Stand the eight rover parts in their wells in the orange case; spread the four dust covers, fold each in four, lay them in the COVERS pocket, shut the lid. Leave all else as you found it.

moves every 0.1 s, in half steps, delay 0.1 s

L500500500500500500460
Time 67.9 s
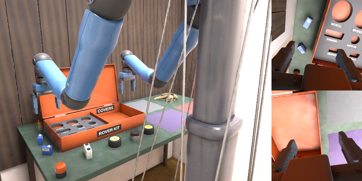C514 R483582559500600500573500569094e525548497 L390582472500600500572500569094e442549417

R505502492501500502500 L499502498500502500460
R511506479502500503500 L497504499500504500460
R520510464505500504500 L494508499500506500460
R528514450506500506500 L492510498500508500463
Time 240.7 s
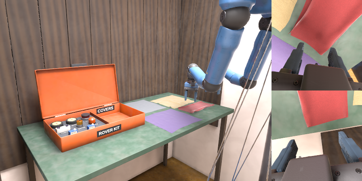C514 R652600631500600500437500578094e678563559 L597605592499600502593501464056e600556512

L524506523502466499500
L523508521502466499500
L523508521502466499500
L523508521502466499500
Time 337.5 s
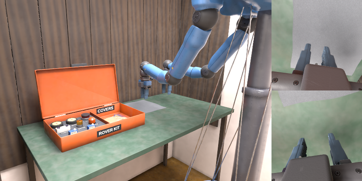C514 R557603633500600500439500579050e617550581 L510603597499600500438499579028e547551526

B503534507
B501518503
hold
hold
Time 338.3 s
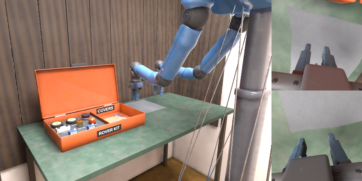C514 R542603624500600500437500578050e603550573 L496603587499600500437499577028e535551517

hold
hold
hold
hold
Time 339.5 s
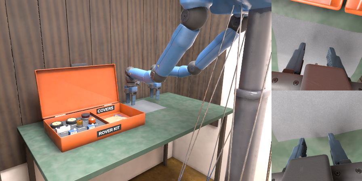C514 R535613630501600500437500578050e596543579 L487612591500600500437500578050e528544523

R491538508 L487540506
R497536502 L495538503
R500530500 L500530500
R500520500 L502520499
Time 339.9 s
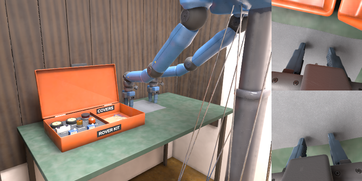C514 R533621632501600500437500578050e591536583 L484621593500600499437500578050e524539528

R500508500
R500502500
hold
hold
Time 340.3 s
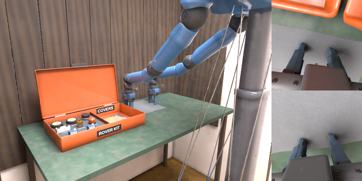C514 R533624632500600500437500578050e589534585 L484624593500600500437500578050e524538529

R500502500498500501497 L500504500500500500497
hold
hold
hold
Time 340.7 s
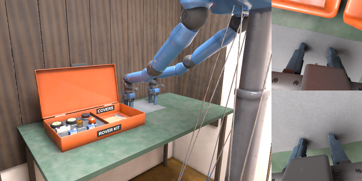C514 R533624632500600500437500578050e589534585 L484624593500600500437500578047e524538529

L500502500500500500497
R500502500500500500497
L500504500500500500497
R500502500500500500497
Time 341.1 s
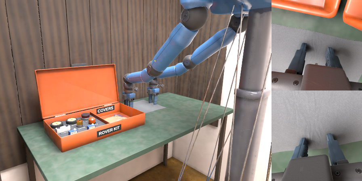C514 R533624632500600500437500578045e589534585 L484624593500600500437500578041e524538529

L502502499500500500497
R500502500500500500497
L500504500500500500497
R500502500500500500497
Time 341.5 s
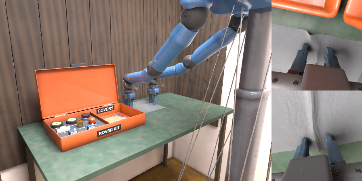C514 R533624632500600500437500578039e589534585 L484624593500600500437500578036e524538529

L500502500500500500497
R500502500500500500497
L500504500500500500497
R500502500500500500497
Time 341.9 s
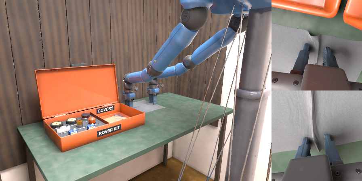C514 R533624632500600500437500578033e589534585 L484624593500600500437500578030e524538529

L500502500500500500497
R500502500500500500497
L500504500500500500497
R500502500500500500497
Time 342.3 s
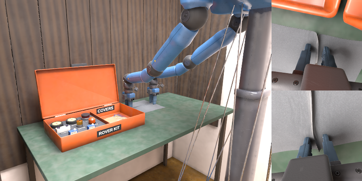C514 R533624632500600500437500578028e589534585 L484624593500600500437500578025e524538529

L501502497500500500497
R500502500500500500497
L500504500500500500497
R500502500500500500497
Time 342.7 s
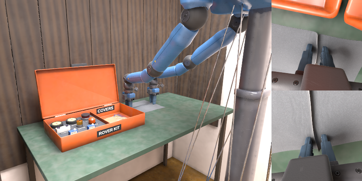C514 R533624632500600500437500578022e589534585 L484624593500600500437500578019e524538529

L500502500500500500497
R501502502500500500497
L500504500500500500497
R500502500500500500497
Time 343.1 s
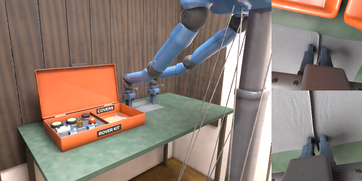C514 R533624632500600500437500578016e589534585 L484624593500600500437500578014e524538529

L500502500500500500497
R498502501500500500497
L498504501500500500497
R500502500500500500497
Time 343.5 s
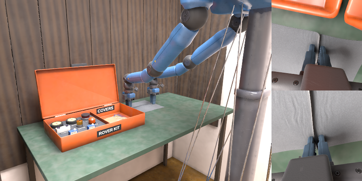C514 R533624632500600500437500578011e589534585 L484624593500600500437500578007e524538529

L500502500500500500497
R500502500500500500497
hold
hold
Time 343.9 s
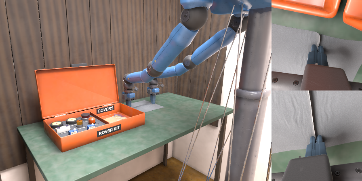C514 R533624632500600500437500578002e589534585 L484624593500600500437500578002e524538529

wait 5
R500500500 L500500500
R500488500501500502500 L500488500501500502500
R498470501503500505500 L500470500504500502500
R500450500506500506500 L500450500508500505500
R502436499509500506500 L501438497509500506500
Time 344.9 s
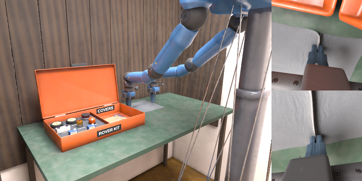C514 R532619632498600502437497578002e592539582 L484619593498600502437497578002e526541526

R502432499510500508500 L502432499510500508500
R502432499511500510500 L500432500511500510500
R500434500513500510500 L498434501512500512500
R499436503515500512500 L498436501513500510500
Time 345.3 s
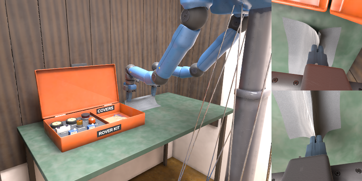C514 R533604632491599510438486577002e599547576 L484605593492599511438486577002e530548519

R498442501513500510500 L498442501512500509500
R500450500510500508500 L498450501511500510500
R498462501509500506500 L500464500507500507500
R500474500 L500476500505500504500
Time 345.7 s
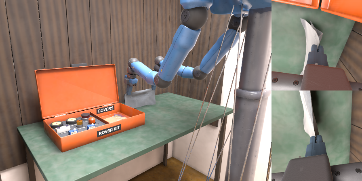C514 R533592632484597519439475575002e603551572 L484592593484597520440475576002e533552515

R500488500503500501500 L500488500
hold
hold
hold
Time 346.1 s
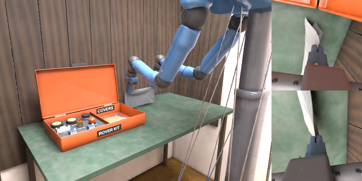C514 R533590632483596521440473575002e604551571 L484590593483596521440473575002e534552514

hold
hold
hold
R498500501 L497500499
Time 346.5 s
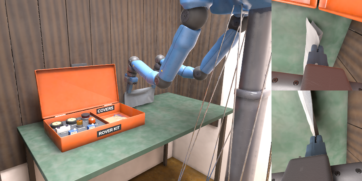C514 R533590632483596521440473575002e604551571 L484590593483596521440473575002e534552514

hold
hold
hold
hold
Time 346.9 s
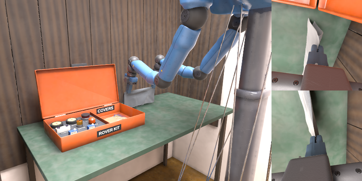C514 R532590632483596521440473575002e604551571 L484590593483596521440473575002e534552514

hold
hold
hold
hold
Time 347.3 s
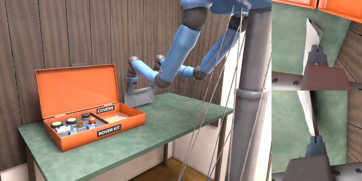C514 R532590632483596521440473575002e604551572 L484590593483596521440473575002e534552514

hold
hold
hold
hold
R508506490501502502500 L506506491501500502500
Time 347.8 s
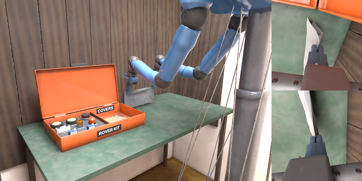C514 R532590632483596521440473575002e604551571 L484590593483596521440473575002e534552514

R516516481 L516516483504500502500
R523522472504500502500 L525522473504500502500
R526524465504500502500 L528524466504500502500
R530524461504500502500 L531522462502500503500
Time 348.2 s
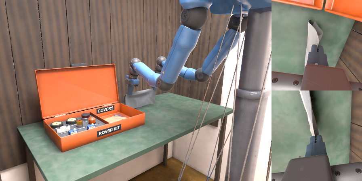C514 R535593629482596523440471575002e608554568 L487594589482596523440471575002e537555509

R532522461504500502500 L532520461502500503500
R531522462504500502500 L531522462504500502500
R529524463 L529526463504500502500
R527528464501500502500 L528530466
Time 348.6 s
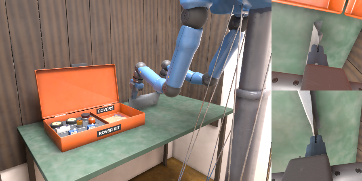C514 R542599620480595525441468574002e617560559 L493599581480595525441468574002e544561499

R526532465502500503500 L527532467501500502500
R527536467 L525536468504500502500
R526538470503500501500 L526538470
R523540472504500502500 L524538471501500502500
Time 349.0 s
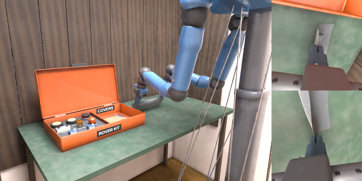C514 R548606612479594526442466574002e626563552 L499606574478594527441465573002e550564489

R523540472 L523538472502500503500
R521542473502500503500 L521542473504500502500
R519540474 L521542473
R521534473 L522534475
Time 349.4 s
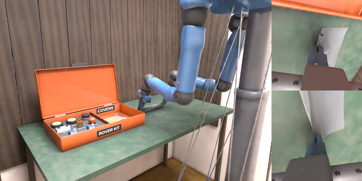C514 R553615606477593529442463573002e634565546 L505615567477593529442463573002e555565480

R521524473 L520522476501500502500
R517514478 L517514478
R512506485501500502500 L514508484
R507502493 L506502491
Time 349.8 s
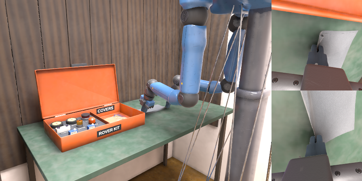C514 R557621601476593529442463573002e640565543 L509621562476593529442462572002e558565473

R503500498
R500500500 L500500500
hold
hold
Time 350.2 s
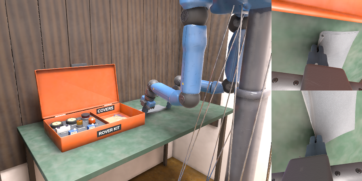C514 R558621600476593529443462573002e641565542 L510621561476593529442462572002e559565472

hold
R500500500502500499526 L500500500500500500526
R500500500
hold
hold
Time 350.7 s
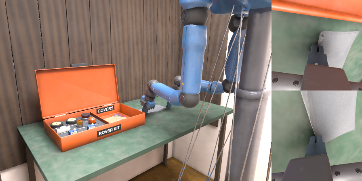C514 R558621600476592530443462572002e641565542 L510621561476593529442462572002e559565472

hold
hold
hold
hold
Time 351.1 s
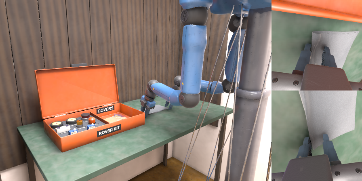C514 R558621600476592530443462572028e641565542 L510621561476593529442462572028e559565472

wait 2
R502488496496500498540 L502486496499500498536
R507474493495500496540 L506470491495500496500
R511458491492498495540 L511452491491500494500
R518448491490498492540 L513444494488502491500
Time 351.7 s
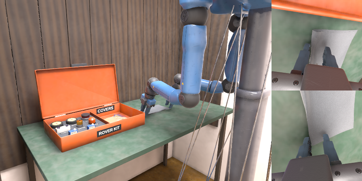C514 R559617598478594527442465573036e641565542 L511617560478594527441465573039e559565472

R532448506491500494540 L513458502487514494500
R547454523492500495536 L509476511486524497500
R556464534495500496500 L507488519486528497500
R556472538497500495500 L506490522485530498500
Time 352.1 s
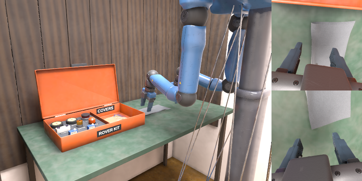C514 R567606601482596521440472575068e641565542 L513609561485597520450475583064e557565477

R553476536 L506490522486530499500
R546478533498500497500 L506492522487530498500
R537482526 L506492522487530498500
R531486521499502498500 L506492522486530499500
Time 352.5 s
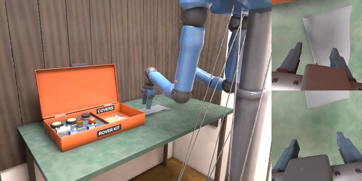C514 R579601609484597519439475575092e641565542 L515607566490599512471485594064e553564486

R523490514 L507494524486530499500
R515492509499500498500 L507496524487530498500
R509496506 L506496522487530498500
L506496522489530497500
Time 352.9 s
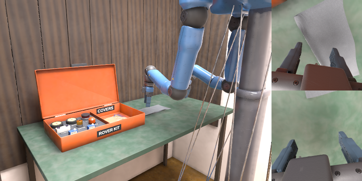C514 R583599612485597518439476576094e641565542 L516606571492600504494496600064e550563494

L507498524493532497500
L507500524497532499500
L507502524499532498500
L509502523501532497500
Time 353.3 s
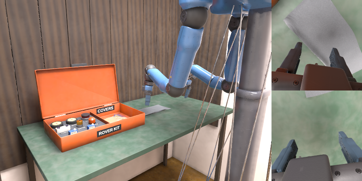C514 R583599612485597518439476576094e641565542 L518606576494600501518500598064e548561501

L510502524501534497500
L509504525499534498500
L507504524499532498500
L507504524499532498500
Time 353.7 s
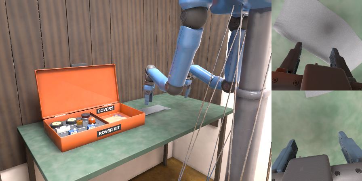C514 R583599612485597518439476576094e641565542 L520607581496600501543501590064e548559505

L509506523499532498500
L509504523500532500500
L508504521502530499500
L507504519501528497500
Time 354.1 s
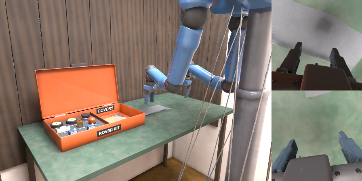C514 R583599612485597518439476576094e641565542 L522608587497600502564501577064e547557509

L506502517499522498500
L506502513500518500500
L504502510500514500500
L501502506499510498500
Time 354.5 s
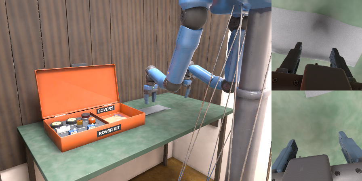C514 R583599612485597518439476576094e641565542 L523609590498600502576500565064e547556512

hold
hold
hold
L500512500
L499528503
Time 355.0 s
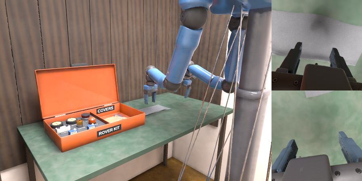C514 R583599612485597518439476576094e641565542 L523609591499600502578500563064e546555513

L498538504
L498542504497500499500
L498542504
L499538503
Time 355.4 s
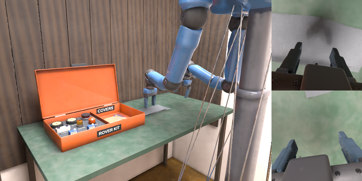C514 R583599612485597518439476576094e641565542 L523617591500600500578500563064e546555515

L500528500
L500518500
L500508500
hold
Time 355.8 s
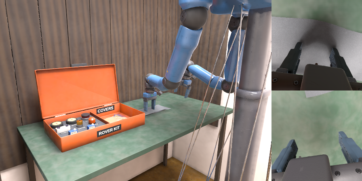C514 R583599612485597518439476576094e641565542 L522624592500600500578500563064e546554516

L499502498
hold
L499502498500500500497
hold
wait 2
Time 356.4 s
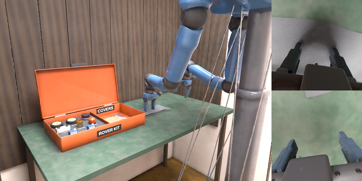C514 R583599612485597518439476576094e641565542 L522624592500600500578500563064e546554516

L500502500500500500497
hold
L502502499500500500497
hold
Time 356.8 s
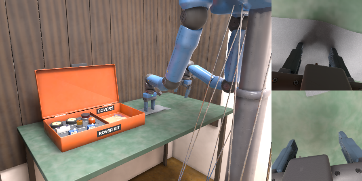C514 R583599612485597518439476576094e641565542 L522624592500600500578500563058e545554516

L500502500500500500497
hold
L500502500500500500497
hold
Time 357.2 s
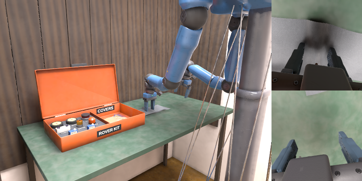C514 R583599612485597518439476576094e641565542 L522624592500600501578500563053e546554516

L500502500500500500497
hold
L499502498500500500497
hold
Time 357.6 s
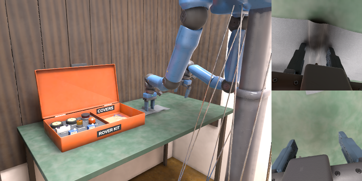C514 R583599612485597518439476576094e641565542 L522624592500600501578500563047e546554516

L502502499500500500497
hold
L500502500500500500497
hold
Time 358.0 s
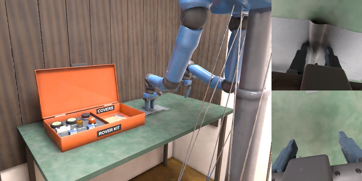C514 R583599612485597518439476576094e641565542 L522624592499600501578500563042e546554516

L500502500500500500497
hold
L500502500500500500497
hold
